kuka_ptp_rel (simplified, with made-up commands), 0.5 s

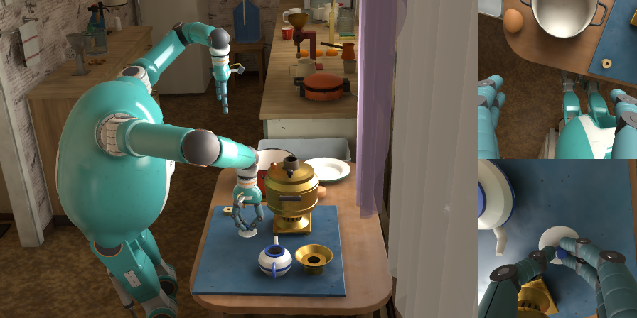R joints 95 75 -103 122 -94 61 94, 371 -252 106, -2 1 -100, -88 47 2, 4, tips 0 -10 145, 12 11 146, -12 12 146. L joints 107 79 -68 124 -65 95 -19, 348 206 350, 1 0 -100, 0 -100 0, 126, tips 0 75 145, 12 -74 147, -12 -74 147. Torso joints 474. Camera 232 -1825 1085, 7 90 -43, 99 -10 -6

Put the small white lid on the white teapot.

R: PTP_REL {A1 -0.22, A2 7.26, A3 1.94, A4 -12.95, A5 10.49, A6 2.98, A7 -12.98}
R: GRIP(0.0)
L: PTP_REL {A1 -0.08, A2 0.08, A3 -0.01, A4 0.02, A5 -0.02, A6 -0.04, A7 -0.09}
